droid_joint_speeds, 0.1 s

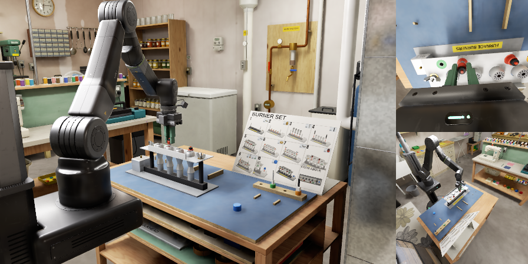R joints -27 44 83 0 53 26, 553 182 174, 0 0 -100, 3 -100 0, 19. Torso joints 479. Base. Camera -365 -853 524, 71 67 -22, 68 -73 -2

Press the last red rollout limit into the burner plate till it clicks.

[0.01, 0.01, 0.00, 0.00, -0.01, -0.01, 0.88, 0.000, 0.000, 0.000, 0.00]
